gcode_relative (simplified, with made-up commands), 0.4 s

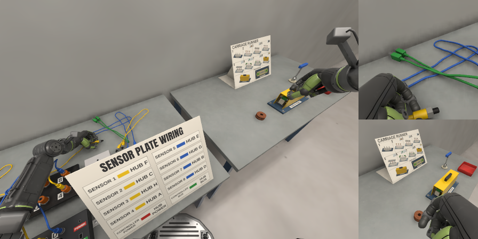R 468 -361 340, 29 37 -88, 77 -63 -1, 11, tips 17 29 106, 17 65 108, 6 44 74, -10 40 66, -22 39 60. L 493 431 -4, 17 -43 -88, -93 -36 0, 2, tips 18 -34 106, 18 -57 108, 7 -43 66, -9 -40 59, -21 -41 53. Base. Head 0 48. Camera 100 0 620, 67 0 -74, 0 -100 0

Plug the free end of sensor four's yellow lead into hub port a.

T1 G91 G1 X0.4 Y0.2 Z-0.1
T2 G91 G1 X0.3 Y0.2 Z21.3 A0.0 B0.0 C0.0 S0.1
T2 M100 (thumb) 0.9 -5.4 -2.1
T2 M100 (index) 1.2 3.8 -2.8
T2 M100 (middle) 0.0 -1.0 -2.0
T2 M100 (ring) -0.9 -2.3 -1.1
T2 M100 (little) -0.2 -0.4 -1.1
